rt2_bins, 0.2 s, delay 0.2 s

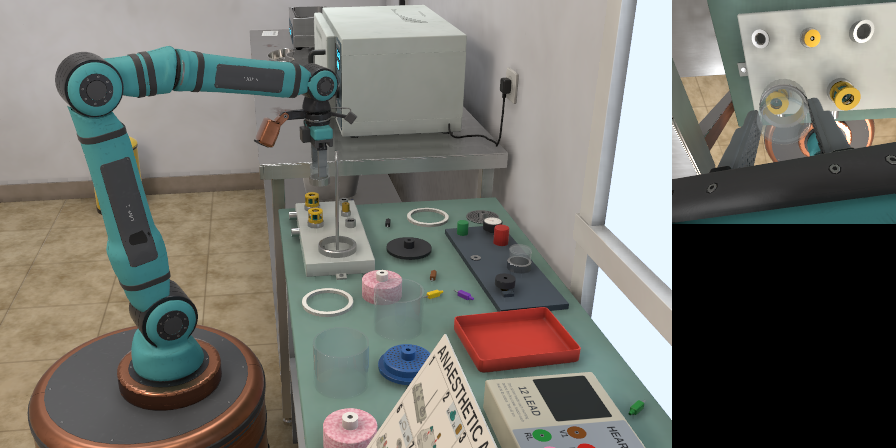R 419 265 152, 1 -1 -100, 38 -92 1, 50. Base. Camera 685 -1605 849, -11 90 -41, 99 11 -1

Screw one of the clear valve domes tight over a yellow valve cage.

0 128 129 122 128 128 128 147 128 128 128
